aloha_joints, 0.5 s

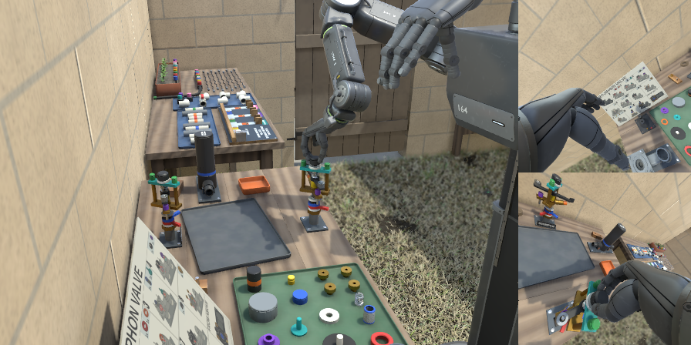R joints 120 31 -139 125 73 -81 150, 444 -210 1053, 0 1 -100, 50 -87 -1, 20, tips 12 22 104, 20 54 105, 5 56 104, -9 36 47, -18 35 43. L joints 152 53 -130 85 108 -73 24, 542 341 1389, 0 0 -100, -100 0 0, 81, tips 13 10 103, 18 -89 104, 3 -90 105, -11 -90 102, -24 -88 86. Torso joints 836. Base. Camera 904 849 1522, -26 -88 -40, -96 29 -3
[2.661, 0.917, -2.274, 1.475, 1.881, -1.269, 0.416, 1.00, 0.013, 0.010, 0.103, 0.018, -0.089, 0.104, 0.003, -0.090, 0.105, -0.011, -0.090, 0.102, -0.024, -0.088, 0.086, 2.102, 0.543, -2.424, 2.182, 1.279, -1.407, 2.624, 0.25, 0.012, 0.022, 0.104, 0.020, 0.054, 0.105, 0.005, 0.056, 0.104, -0.009, 0.036, 0.047, -0.018, 0.035, 0.043, 0.836, 0.000, 0.000, 0.000]

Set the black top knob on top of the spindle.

[2.662, 0.916, -2.274, 1.482, 1.879, -1.268, 0.422, 1.00, 0.013, 0.010, 0.103, 0.018, -0.089, 0.104, 0.003, -0.090, 0.105, -0.011, -0.090, 0.102, -0.024, -0.088, 0.086, 2.194, 0.790, -2.564, 2.352, 0.792, -1.083, 2.044, 0.34, 0.013, 0.019, 0.105, 0.020, 0.057, 0.105, 0.005, 0.059, 0.105, -0.009, 0.035, 0.047, -0.018, 0.034, 0.043, 0.837, 0.000, 0.000, 0.000]
